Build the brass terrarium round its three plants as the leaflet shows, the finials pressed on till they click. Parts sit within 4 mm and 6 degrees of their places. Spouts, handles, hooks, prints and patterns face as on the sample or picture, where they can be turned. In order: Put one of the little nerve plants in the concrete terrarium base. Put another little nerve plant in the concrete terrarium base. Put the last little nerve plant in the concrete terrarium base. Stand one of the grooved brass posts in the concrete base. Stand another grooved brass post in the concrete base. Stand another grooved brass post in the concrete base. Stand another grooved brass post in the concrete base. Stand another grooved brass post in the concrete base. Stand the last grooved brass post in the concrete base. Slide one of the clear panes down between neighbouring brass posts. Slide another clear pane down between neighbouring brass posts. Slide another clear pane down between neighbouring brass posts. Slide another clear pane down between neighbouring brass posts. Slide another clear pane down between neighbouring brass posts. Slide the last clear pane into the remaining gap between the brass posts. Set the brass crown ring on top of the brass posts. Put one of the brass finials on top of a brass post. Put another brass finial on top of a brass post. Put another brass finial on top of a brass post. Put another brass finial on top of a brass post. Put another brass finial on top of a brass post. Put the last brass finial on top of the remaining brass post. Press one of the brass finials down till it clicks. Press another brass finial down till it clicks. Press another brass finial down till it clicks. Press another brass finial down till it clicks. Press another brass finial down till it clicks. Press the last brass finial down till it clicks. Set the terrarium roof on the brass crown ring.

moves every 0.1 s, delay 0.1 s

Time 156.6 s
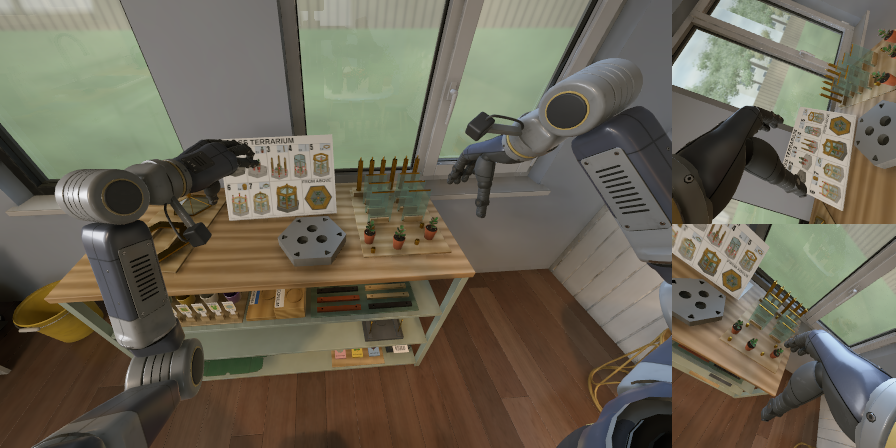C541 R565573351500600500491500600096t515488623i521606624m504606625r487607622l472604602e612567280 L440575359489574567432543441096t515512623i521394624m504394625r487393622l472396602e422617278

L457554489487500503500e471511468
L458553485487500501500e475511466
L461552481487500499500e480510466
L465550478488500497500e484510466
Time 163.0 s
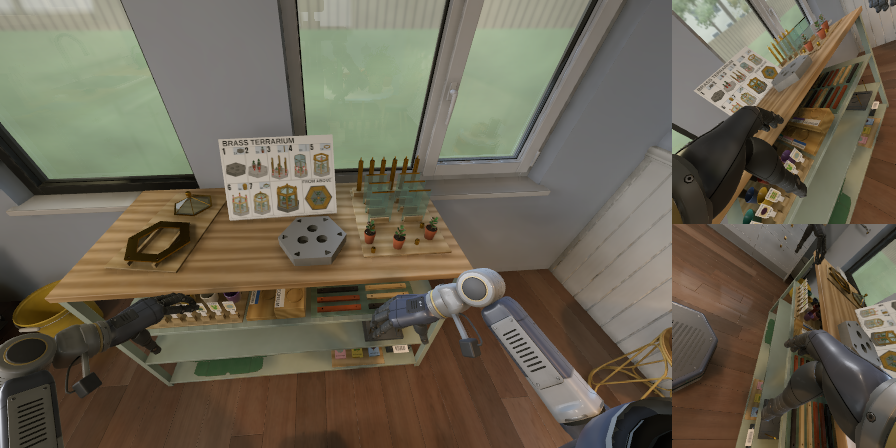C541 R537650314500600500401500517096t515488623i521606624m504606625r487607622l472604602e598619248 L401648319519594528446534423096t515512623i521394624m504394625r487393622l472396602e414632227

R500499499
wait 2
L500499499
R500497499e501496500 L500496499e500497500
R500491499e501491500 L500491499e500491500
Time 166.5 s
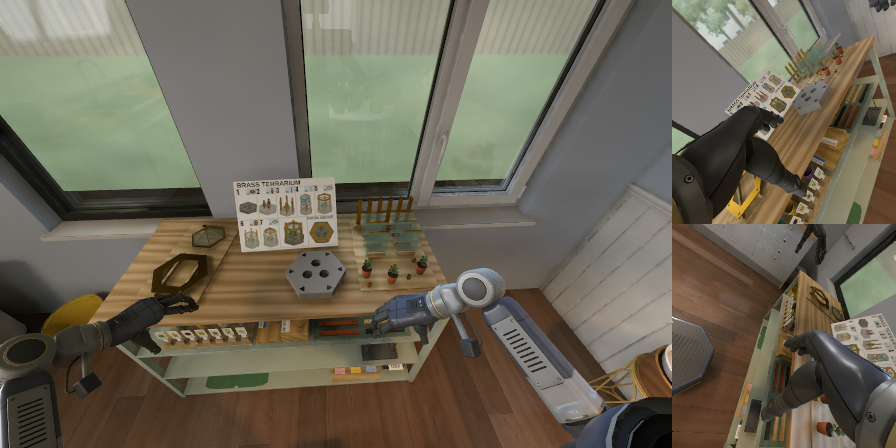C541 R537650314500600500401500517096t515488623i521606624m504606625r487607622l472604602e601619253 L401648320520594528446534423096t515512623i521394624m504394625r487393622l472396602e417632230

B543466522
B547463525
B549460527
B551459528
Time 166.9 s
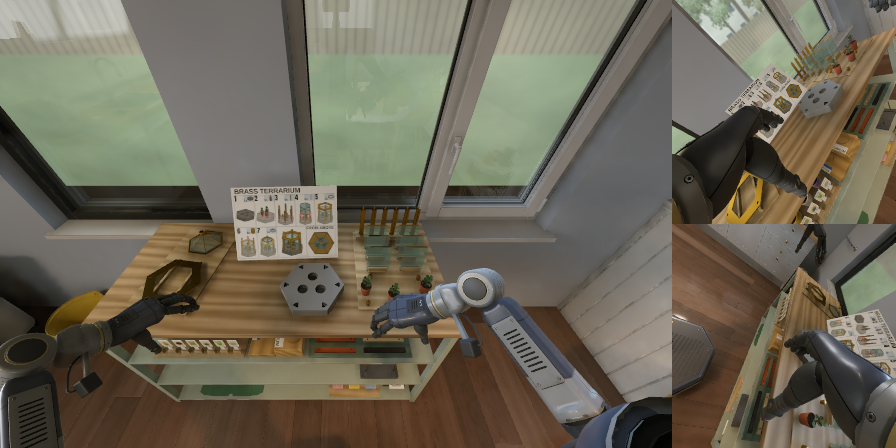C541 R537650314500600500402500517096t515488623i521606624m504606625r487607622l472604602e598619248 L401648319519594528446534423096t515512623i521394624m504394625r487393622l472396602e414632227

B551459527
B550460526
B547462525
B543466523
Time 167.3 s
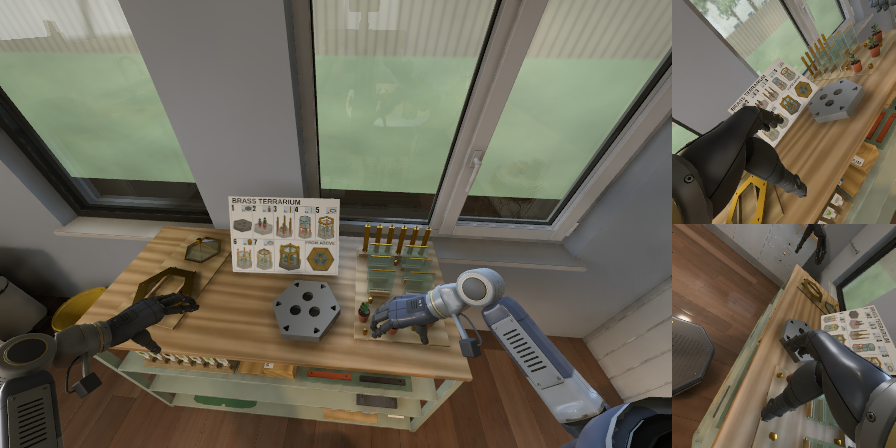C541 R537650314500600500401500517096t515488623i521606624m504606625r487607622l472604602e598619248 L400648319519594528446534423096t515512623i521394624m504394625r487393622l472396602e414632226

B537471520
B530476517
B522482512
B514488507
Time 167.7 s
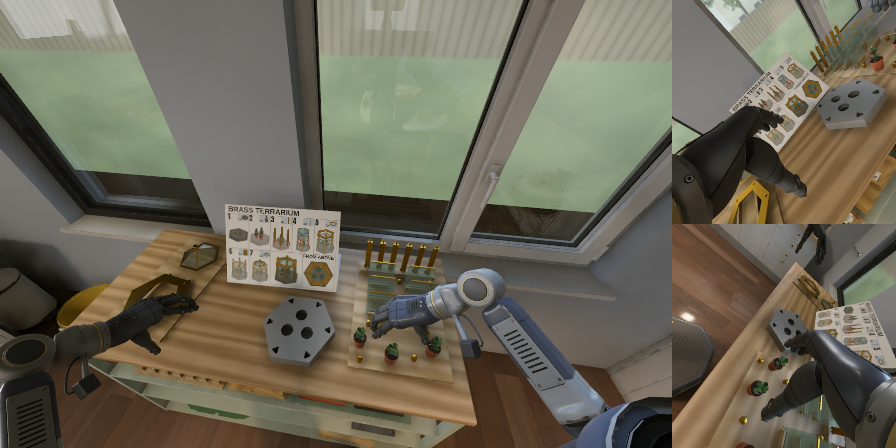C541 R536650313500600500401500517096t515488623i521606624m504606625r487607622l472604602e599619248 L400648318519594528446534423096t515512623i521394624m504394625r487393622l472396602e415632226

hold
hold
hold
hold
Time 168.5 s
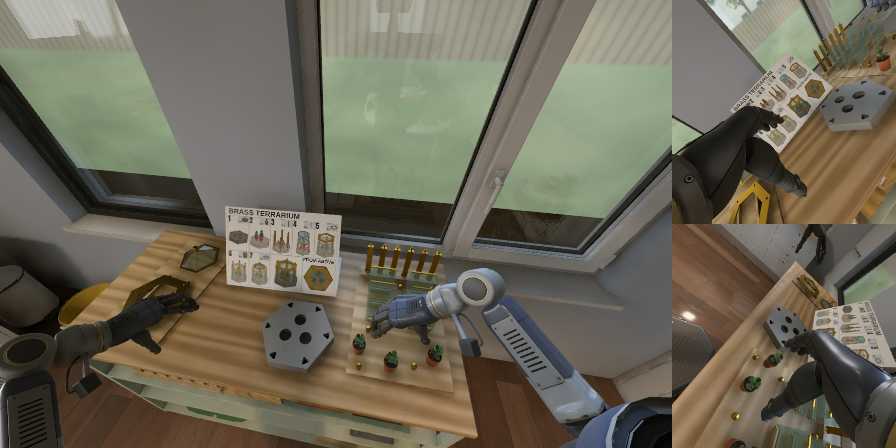C541 R537650314500600500401500517096t515488623i521606624m504606625r487607622l472604602e599619248 L401648319519594528446534423096t515512623i521394624m504394625r487393622l472396602e414632226

hold
hold
hold
Rr500499500
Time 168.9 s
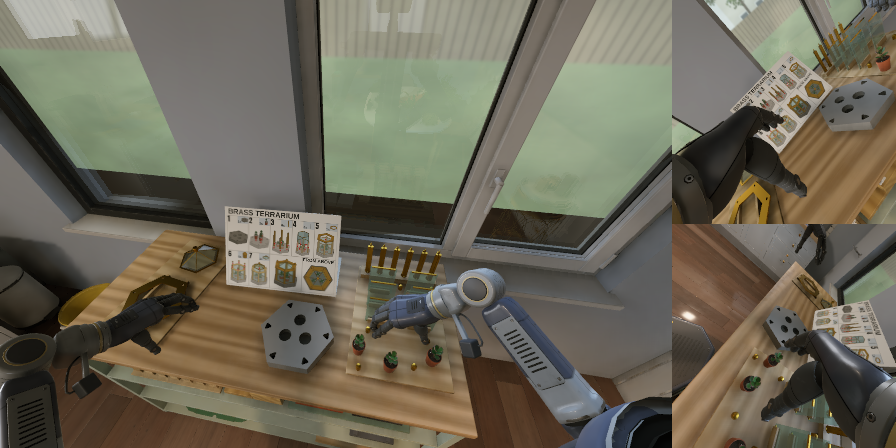C541 R537650314500600500401500517096t515488623i521606624m504606625r487607622l472604602e599619248 L401648319519594528446534423096t515512623i521394624m504394625r487393622l472396602e415632227

Ri501500500m501500500r500480501l501492504
Ri502500500m502500500r501448487l503463506
Ri502500500r502438457l507439486
Rr502459447l506447460
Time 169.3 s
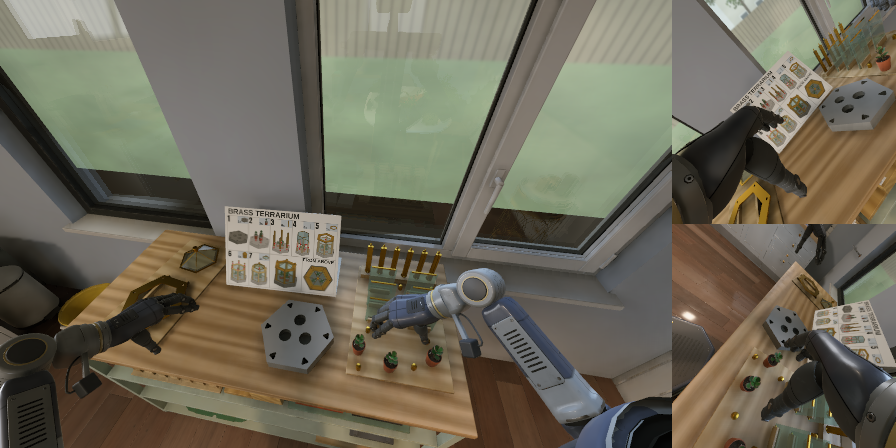C541 R537650314500600500401500517096t515488623i523605624m505606625r488566616l474578609e599619248 L401648319519594528446534423096t515512623i521394624m504394625r487393622l472396602e414632226

Rl504474456
Rr501499488l500497474
Rr500500498l500500492
Rt500504501i500493501m500496500r500500497l501501495
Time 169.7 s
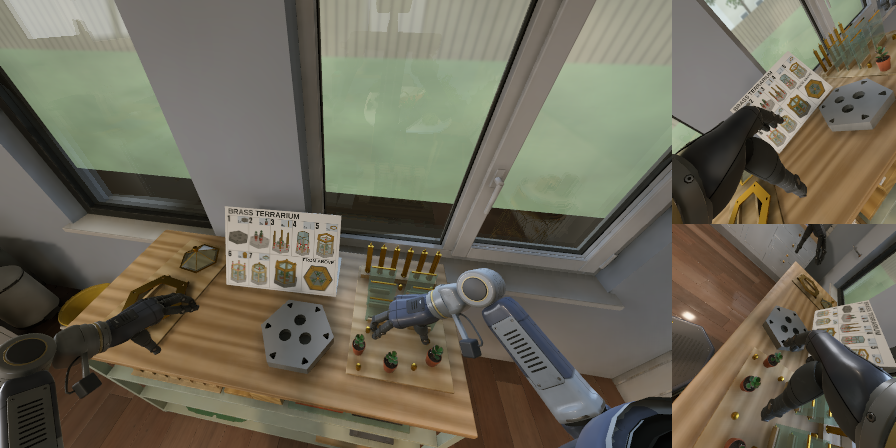C541 R537650314500600500401500517096t515488623i523606624m506606625r490540569l478538565e599619248 L401648319519594528446534423096t515512623i521394624m504394625r487393622l472396602e414632226

Rt500512501i500485501m500488500 L500501499
R500501499500499500500i501486501m500488500 L500503499
R501507499500497500500t500513500i501489500m500488500l500500499 L501507499
R501514499500496500500t500512500i500496500m500488500 L501510499
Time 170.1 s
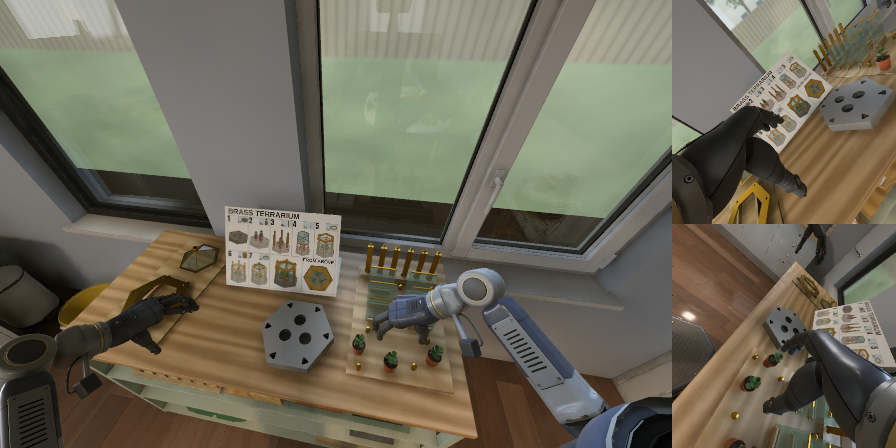C541 R537651314500600500401500516078t515499624i524591626m506595625r490540566l479539560e599619248 L401649319519594528446534423096t515512623i521394624m504394625r487393622l472396602e415632226

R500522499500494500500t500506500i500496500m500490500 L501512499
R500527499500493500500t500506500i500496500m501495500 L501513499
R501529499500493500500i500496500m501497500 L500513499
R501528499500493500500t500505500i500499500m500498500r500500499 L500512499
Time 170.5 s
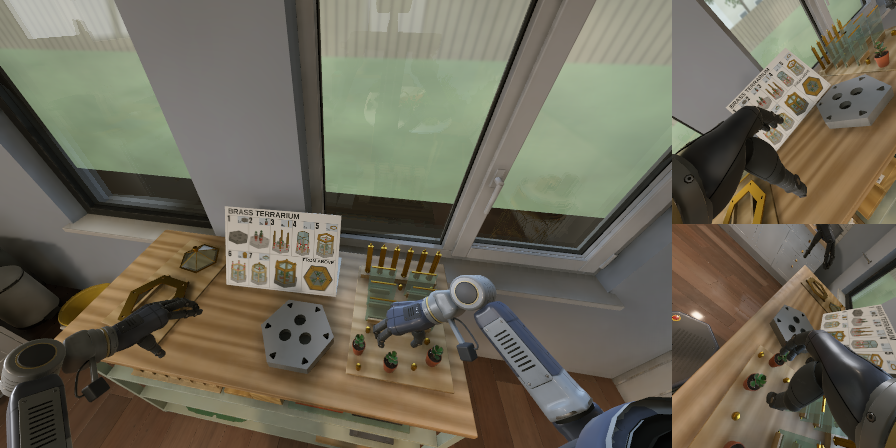C541 R537659314500600500400500508062t515508624i524586626m506584625r490540566l479539560e597621248 L401654319519594528446534423096t515512623i521394624m504394625r487393622l472396602e417633226

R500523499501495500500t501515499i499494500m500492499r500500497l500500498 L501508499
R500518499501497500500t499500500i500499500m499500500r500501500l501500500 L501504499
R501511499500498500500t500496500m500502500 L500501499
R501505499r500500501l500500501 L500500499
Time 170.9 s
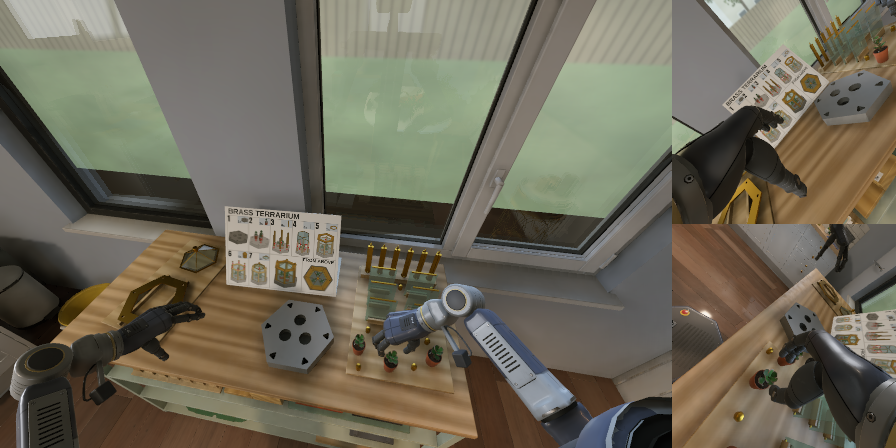C541 R537670314500600500400500500050t515516624i523581626m506580625r490540565l479539559e595622248 L401658319519594528446534423096t515512623i521394624m504394625r487393622l472396602e418634226

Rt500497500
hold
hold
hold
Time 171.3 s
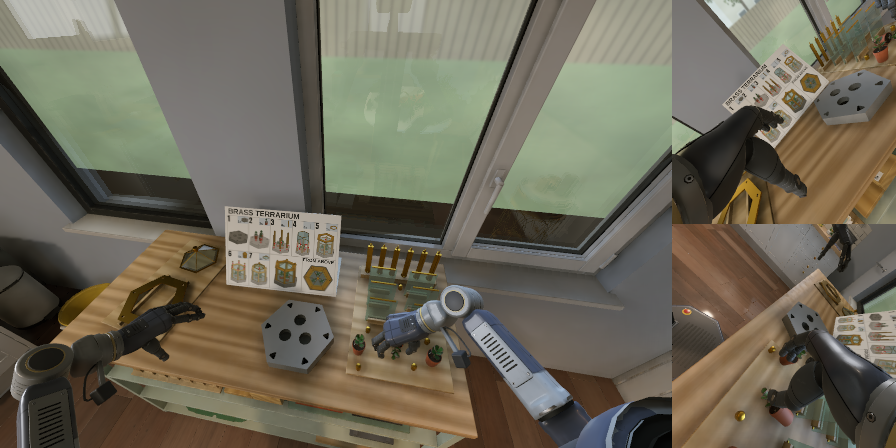C541 R537671314500600500400500499057t515511624i524583626m506583625r490540566l478539560e595622248 L401658319519594528446534423096t515512623i521394624m504394625r487393622l472396602e418634226

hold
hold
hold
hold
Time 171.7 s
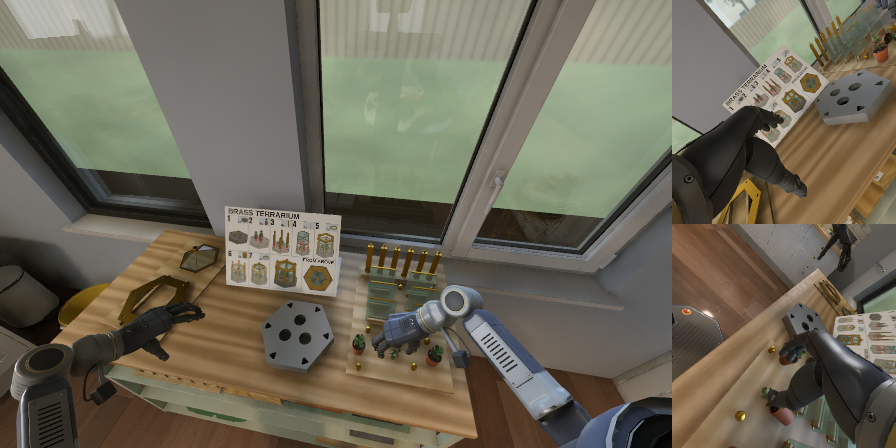C541 R537671314500600500400500499057t515511624i524583626m506583625r490540566l478539560e595622248 L401658319519594528446534423096t515512623i521394624m504394625r487393622l472396602e418634226

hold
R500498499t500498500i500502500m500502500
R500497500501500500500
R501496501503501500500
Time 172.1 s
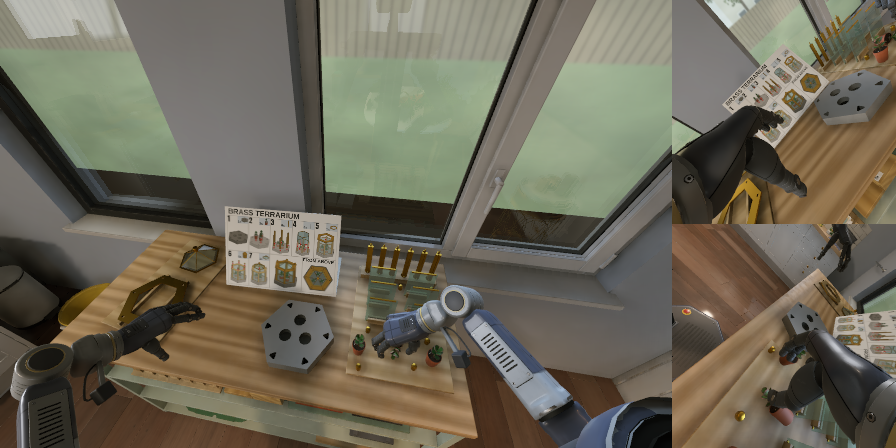C541 R537671314500600500400500499059t515510624i524584626m506584625r490540566l478539560e595622248 L401658319519594528446534423096t515512623i521394624m504394625r487393622l472396602e418634226

R502497503505503500500
R503499504508504500500
R504502506510505500500e498503485
R504505508512506499500
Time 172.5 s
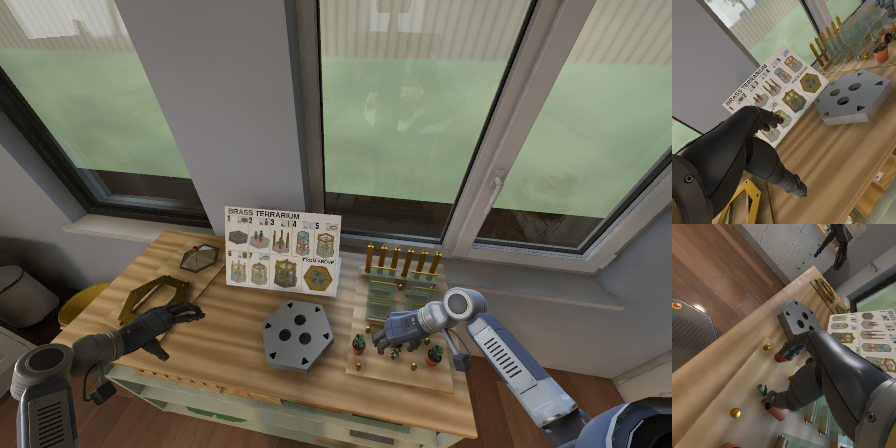C541 R538670316500600509400500504060t515509624i524584626m506585625r490540566l478539560e594624243 L401658319519594528446534423096t515512623i521394624m504394625r487393622l472396602e418634226

R505507510515507499500
R505509511517508498500e491505475
R505510512517508498500e501498480
R505512512516508497500e506493485
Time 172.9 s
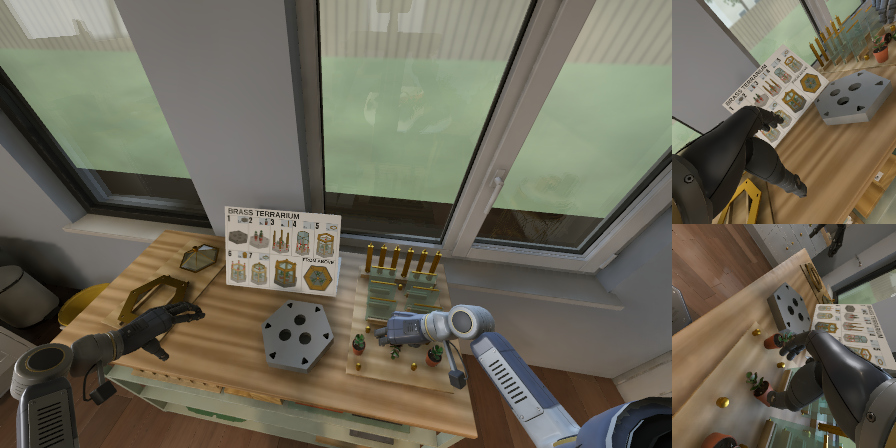C541 R540673321504596528401500514060t515509624i524584626m506585625r490540566l478539560e591625235 L401658319519594528446534423096t515512623i521394624m504394625r487393622l472396602e418633226

R506513511515507497500e506494488
R504513509513506497500e505495491
R504512507511505497500e505496495
R503511506509504498500e503497498
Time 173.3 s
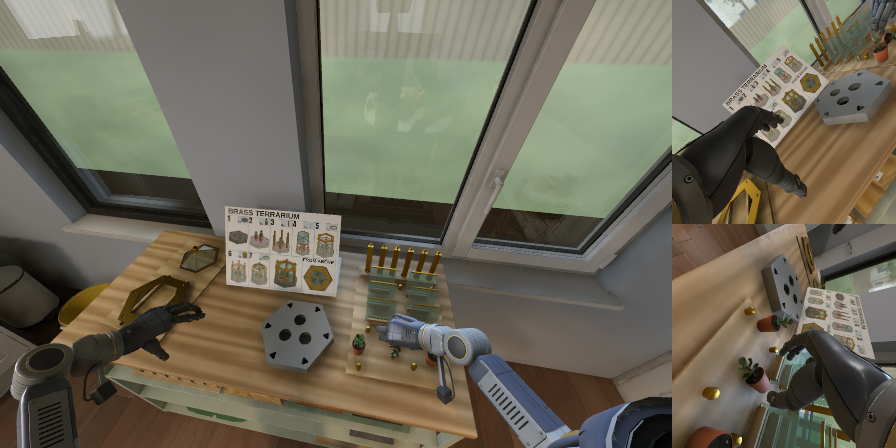C541 R542679328513586549403500525060t515509624i524584626m506585625r490540566l478539560e594623229 L401658319519594528446534423096t515512623i521394624m504394625r487393622l472396602e418634227

R501511504506503499500e501499500
R500508501503502500500e502499502
R500504500e504498503
R501502499e504498503
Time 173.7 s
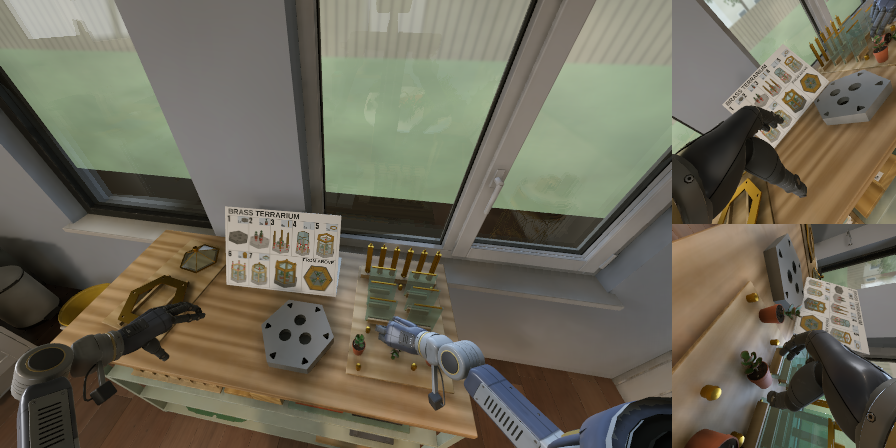C541 R543683329517582555404500529060t515509624i524584626m506585625r490540566l478539560e595622230 L401658319519594528446534423096t515512623i521394624m504394625r487393622l472396602e418634227

Re502499501
hold
hold
hold
R501505500501499499500e505497506
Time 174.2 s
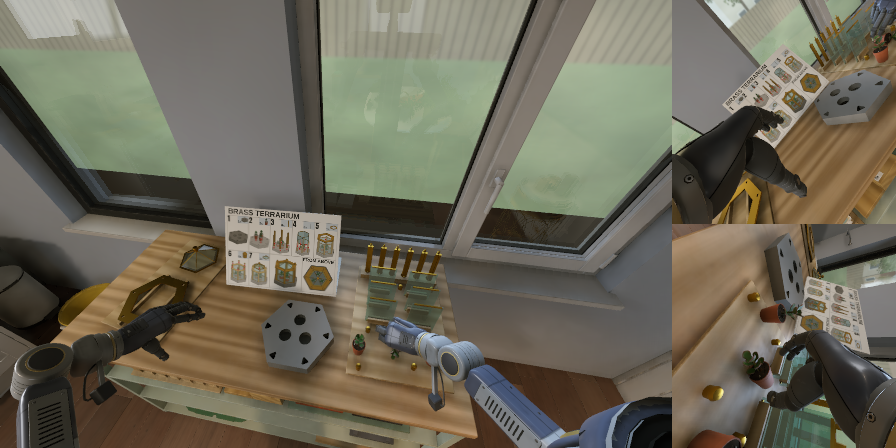C541 R543683329516582555404500529060t515509624i524584626m506585625r490540566l478539560e596622230 L401658319519594528446534423096t515512623i521394624m504394625r487393622l472396602e418634227

R502511500e510493511
R503515500500499500500e512491515
R503517500500499500500
R502516500
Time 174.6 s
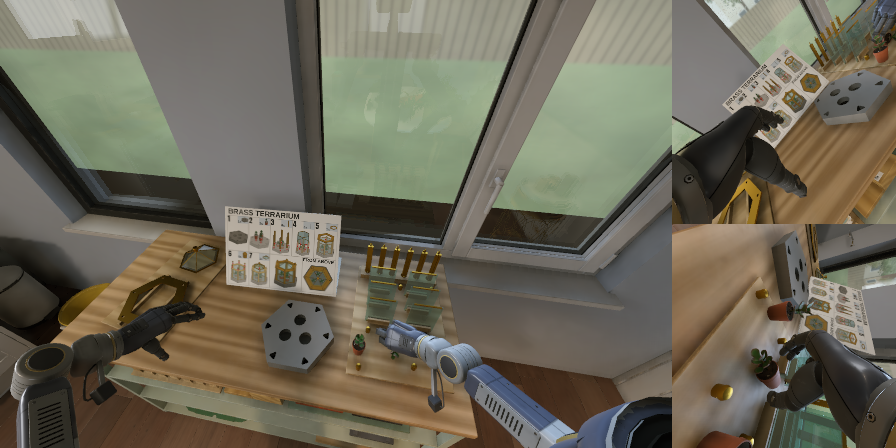C541 R544688330516582555404500528060t515509624i524584626m506585625r490540566l478539560e599619234 L401658319519594528446534423096t515512623i521394624m504394625r487393622l472396602e418633227

R500513499
R500507499
R500502499
hold
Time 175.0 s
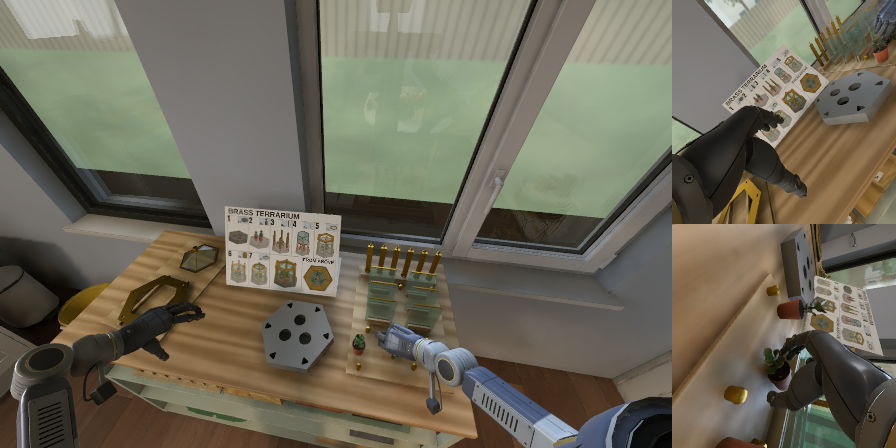C541 R544693330516582556404500527060t515509624i524584626m506585625r490540566l478539560e600618237 L401658319519594528446534423096t515512623i521394624m504394625r487393622l472396602e418634227

hold
Rt500505500i500496500m500496500
Rt500506500m500495500
Ri500495500m500495500
Rt500504500i500495500m500495500
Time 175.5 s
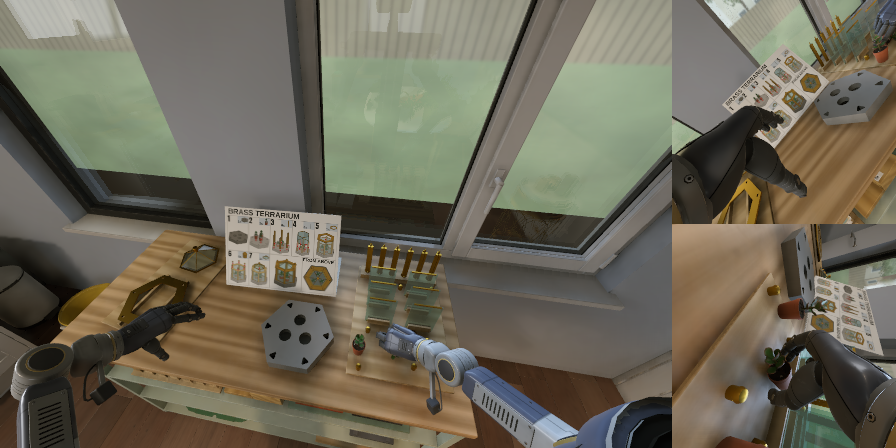C541 R544693330516582556404500527051t515514624i524580626m506580625r490540566l478539560e600618237 L401658319519594528446534423096t515512623i521394624m504394625r487393622l472396602e418634227

Rt500504500i500495500m500495500
Rt500504500i500495500m500495500
Rt500504500i500494500m500495500
Rt500504500i500494500m500495500
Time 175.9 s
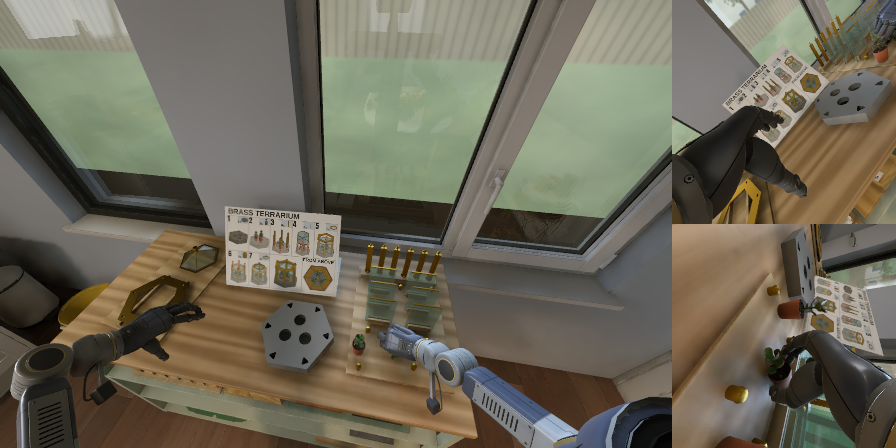C541 R544693330516582556404500527040t515519624i524574626m506574625r490540566l478539560e600618237 L401658319519594528446534423096t515512623i521394624m504394625r487393622l472396602e418634227

Rt500504500i500494500m500495500
Rt500504500i500494500m500495500
Rt500499500i500499500m500495500
Rt500501500i500497499m500499500
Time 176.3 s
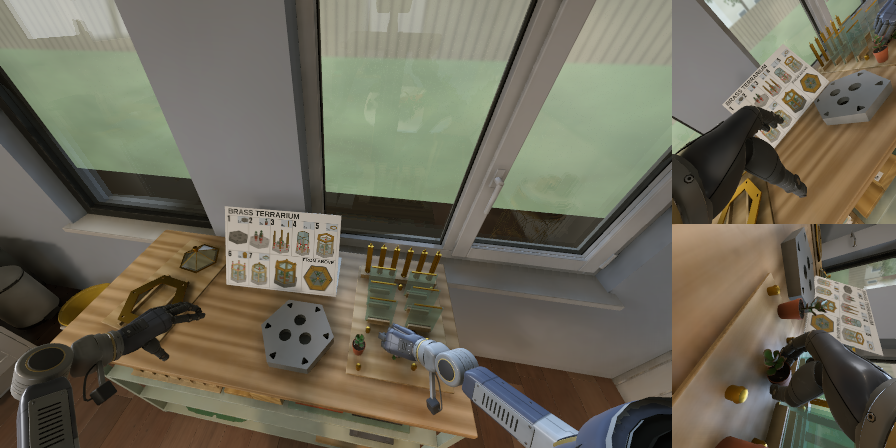C541 R544693330516582556404500527035t515519625i524570626m506569626r490540566l478539560e600618237 L401658319519594528446534423096t515512623i521394624m504394625r487393622l472396602e418634227

Rt500508499i499495499m500498499l500500499
Rt501516497i499492498m500496498r500500497l501500497
Rt502520496i499490498m500493498
Rm500493498r500500497l501501497
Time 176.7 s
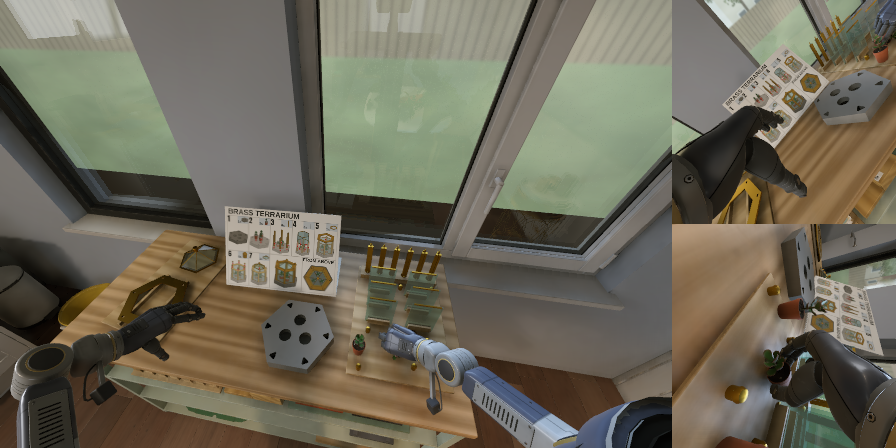C541 R544693330516582556404500527032t515521624i524569626m506568625r490540563l479539557e600618237 L401658319519594528446534423096t515512623i521394624m504394625r487393622l472396602e418633227

Rt502519496i499489498m500492498r500500497l501501498
Ri498489497l500500498
Rr500500497l500500498
hold
Rr500501497l500501498
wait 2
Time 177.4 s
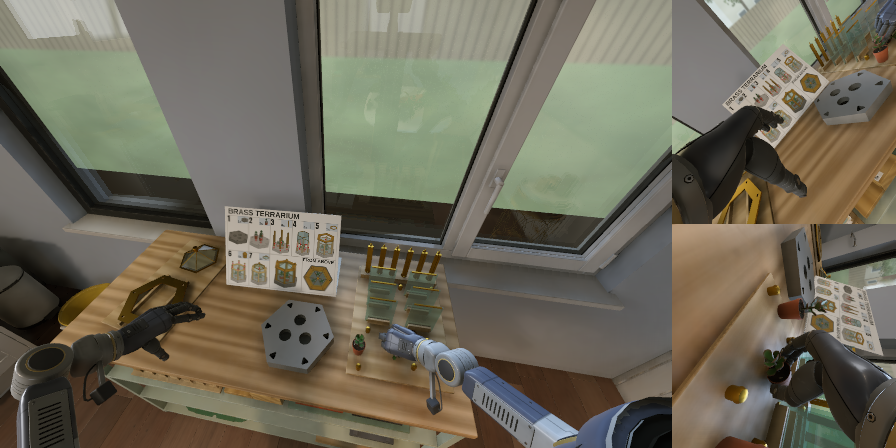C541 R544693330516582556404500527032t515521625i524568626m507568625r490541557l478541552e600618237 L401658319519594528446534423096t515512623i521394624m504394625r487393622l472396602e418634227

Rr500501498l500501498
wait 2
R500498499r499502499
R500496499
R500491499
R500485499
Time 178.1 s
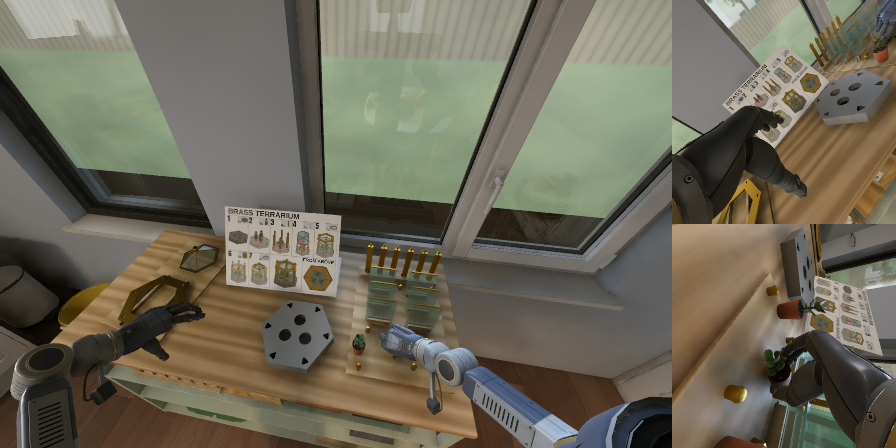C541 R544692330516582556404500527032t515521625i524568626m507568625r490543556l478542551e600618236 L401658319519594528446534423096t515512623i521394624m504394625r487393622l472396602e418633226

R500477499
R498470499499500500500e503497495
R493462500496502501500e502498501
R487457501493504503500e496504505
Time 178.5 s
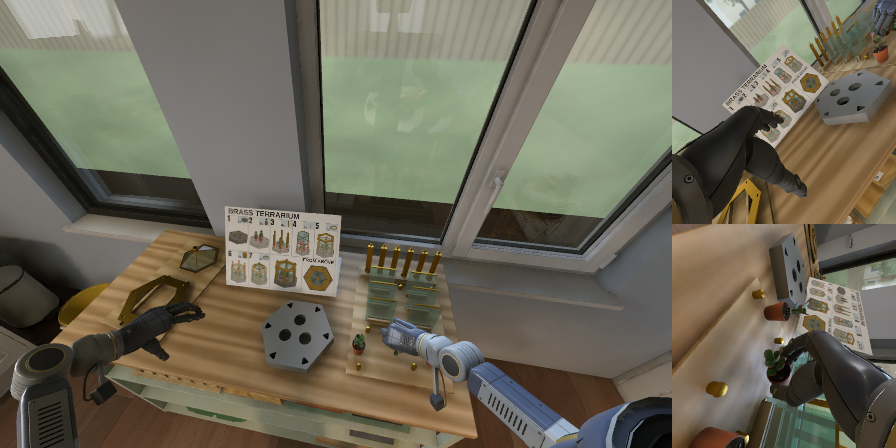C541 R544681330516582554404501528032t515521625i524568626m507568625r490543556l478542551e601617234 L401658319519594528446534423096t515512623i521394624m504394625r487393622l472396602e418633227

R480459502489505504500e487512512
R474465503486507505500
R472474503485508506500
R472482502484508506500e475517528
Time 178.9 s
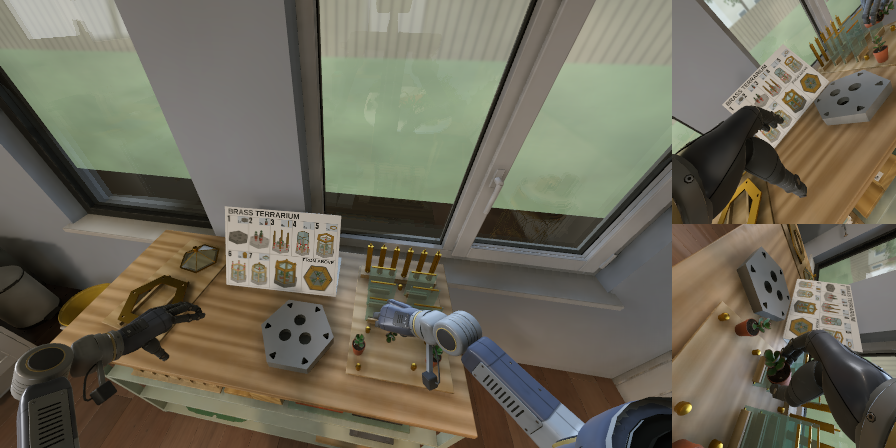C541 R534665331514592538407500536032t515521625i524568626m507568625r490543556l478542551e594624242 L401658319519594528446534423096t515512623i521394624m504394625r487393622l472396602e418634227

R473488502484508507500
R473492502485509508500
R473495502486509508500
R473497502486508509500
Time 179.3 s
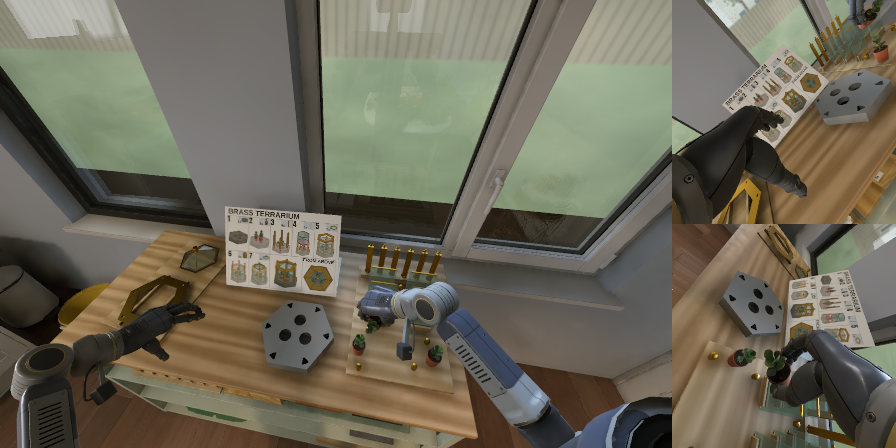C541 R522661331507599513412500548032t515521625i524568626m507568625r490543556l478542551e586627255 L401658319519594528446534423096t515512623i521394624m504394625r487393622l472396602e419634226

R474499502487508509500
R474500502487508509500
R474501502487508510500
R474503502487508511500
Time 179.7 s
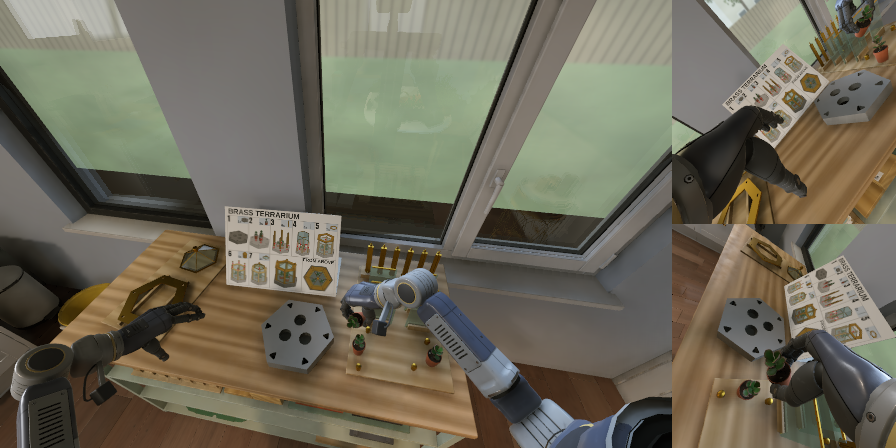C541 R509661331494600492419500558032t515521625i524568626m507568625r490543556l478542551e581627264 L401658319519594528446534423096t515512623i521394624m504394625r487393622l472396602e419634226

R474504502488508511500
R474505502488508511500
R474506502488508512500
R474507501488508513500
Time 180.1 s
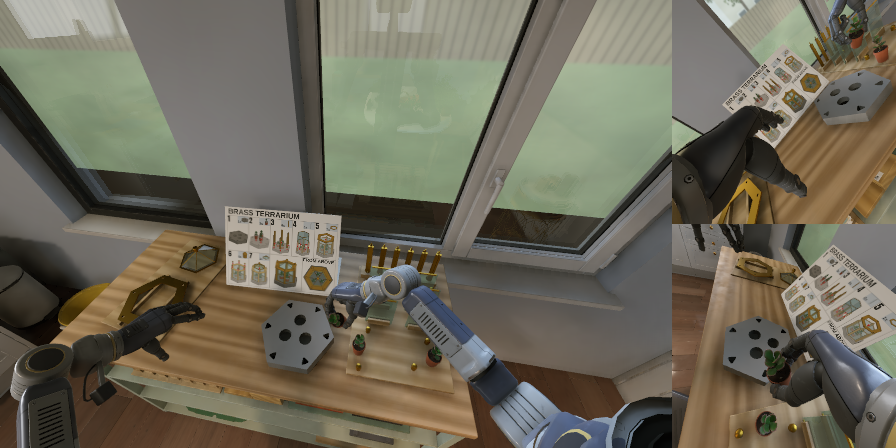C541 R497663332476594475427499568032t515521625i524568626m507568625r490543556l478542551e575628268 L401658319519594528446534423096t515512623i521394624m504394625r487393622l472396602e419634226

R475508501489509513500e489503504
R475510501490509512500
R476513501491508512500
R477516500491507512500
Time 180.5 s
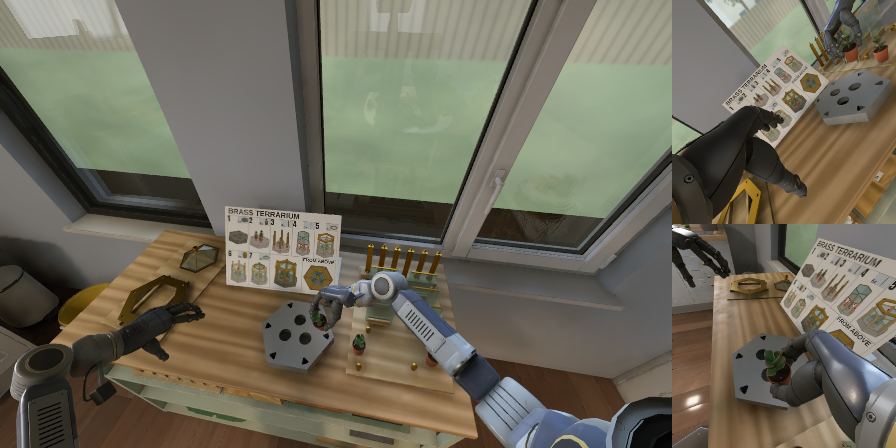C541 R485666333455582464436499577032t515521625i524568626m507568625r490543556l478542551e570629269 L401658319519594528446534423096t515512623i521394624m504394625r487393622l472396602e419634226

R481520500492506511500
R485522500495505509500
R491520499497504505500t503519496i499490498m499492497
R497516499499502502500
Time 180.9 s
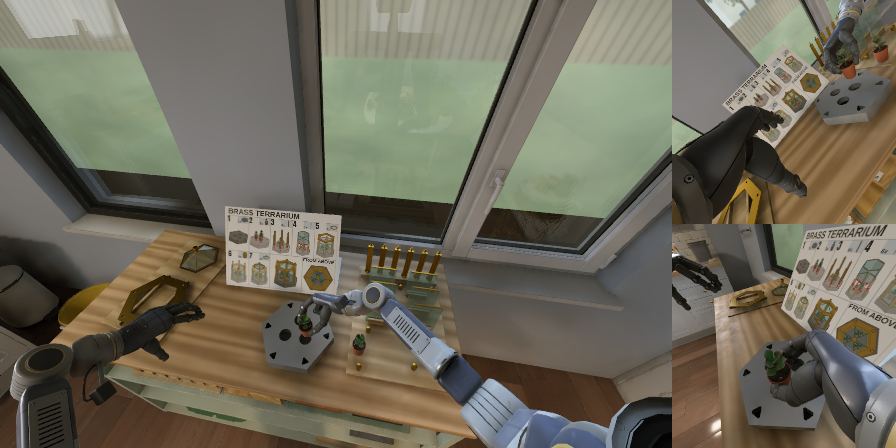C541 R476675333441570460443498582032t515521625i524568626m507568625r490543556l478542551e565631268 L401658319519594528446534423096t515512623i521394624m504394625r487393622l472396602e419634226

R500510500
R501505499
R501501499
hold
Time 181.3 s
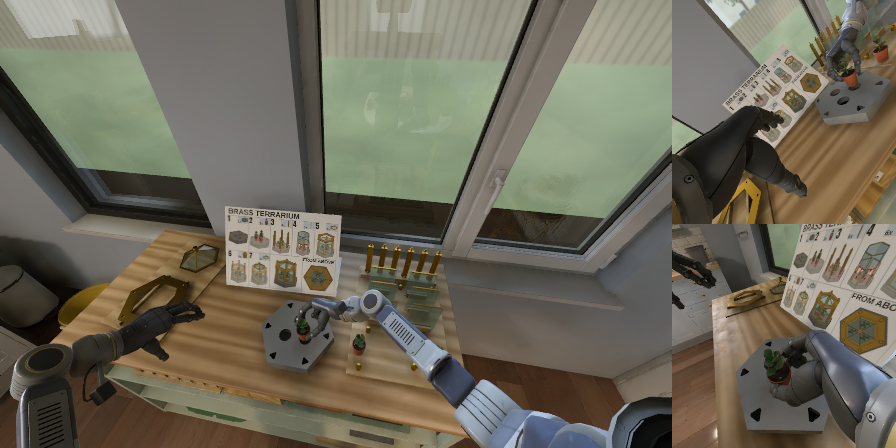C541 R475679333440570461444498583032t516521625i524569626m506567625r490543556l478542551e564631269 L401658319519594528446534423096t515512623i521394624m504394625r487393622l472396602e419634226

hold
R501505499
R501511499
R501513499
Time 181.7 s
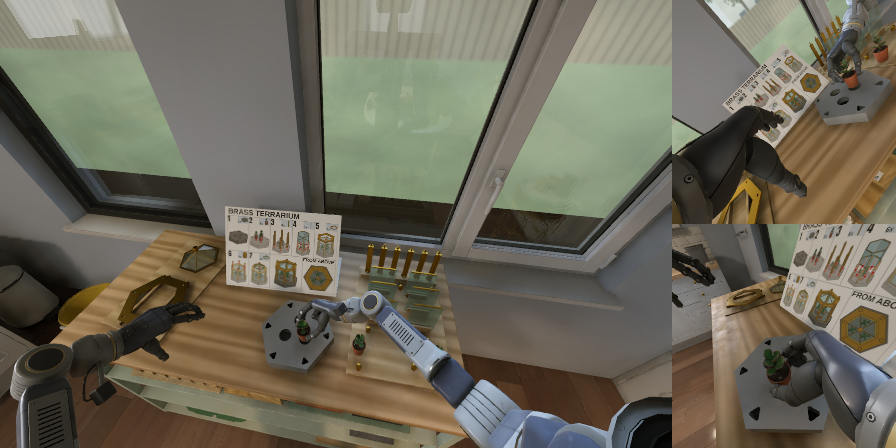C541 R475682333440570461444498583032t516521625i524569626m506567625r490543556l478542551e563631269 L401658319519594528446534423096t515512623i521394624m504394625r487393622l472396602e419634226

R501513499
R501512499
R501510499
hold
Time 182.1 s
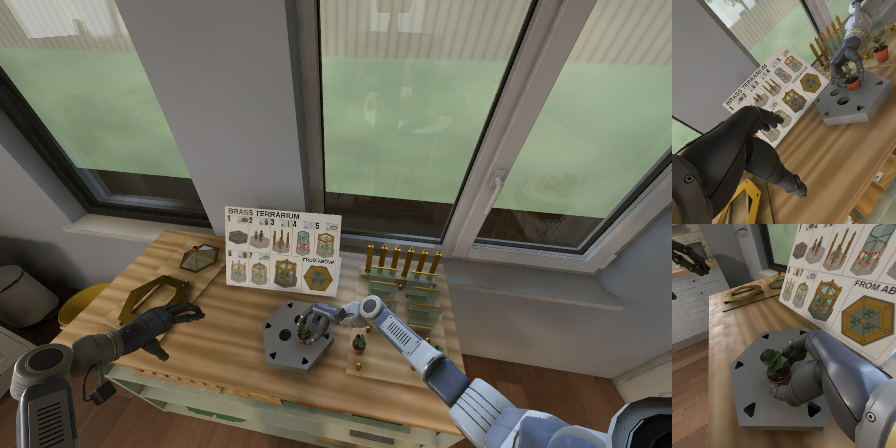C541 R476687333440569461444498583032t516521625i524569626m506567625r490543556l478542551e561631269 L401658319519594528446534423096t515512623i521394624m504394625r487393622l472396602e419634226

R500501499500500500500
Rt500519495m500493497
hold
R501501498t500514497i499492498m500495498
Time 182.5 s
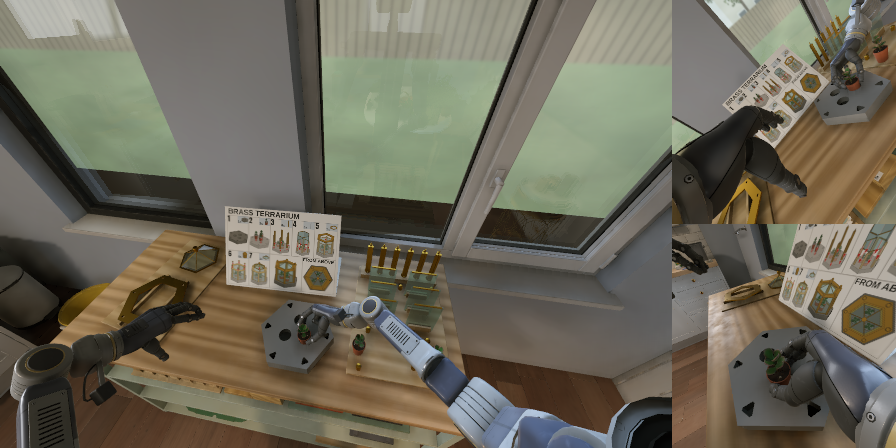C541 R475687333440569461444498583032t516521624i524569626m506567625r490543556l478542551e561631270 L401658319519594528446534423096t515512623i521394624m504394625r487393622l472396602e419634226

R501500498t500505500i500497500m500498500
Rt500499500i500501500m500501500
R501498498t500498500i500502500m500502500
R501496499t500497500i500503500m500503500
R500492499t500496500i500504500m500504500
